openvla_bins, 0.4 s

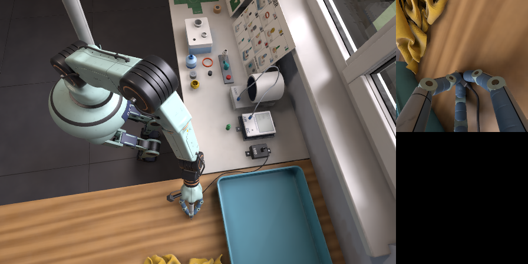R -28 330 835, -2 91 41, -3 -41 91, 9, tips 0 -11 147, 13 4 147, -12 4 147. Base. Camera 913, 3 -33 -94

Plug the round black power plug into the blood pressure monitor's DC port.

128 128 126 128 128 128 0 128 131 125 120 124 124 136 124 124 128 128 128
